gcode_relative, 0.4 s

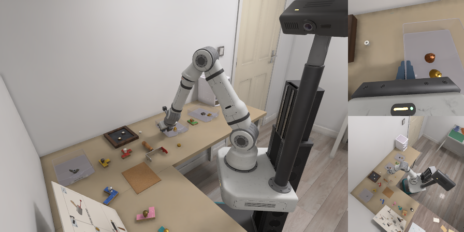R 503 -285 822, 40 -50 -77, -79 -62 0, 3. Base. Camera 299 794 1489, 10 -88 -46, -99 -10 -4

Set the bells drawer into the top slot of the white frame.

G91 G1 X0.1 Y-0.1 Z18.6 A0.0 B0.0 C0.0 S0.5
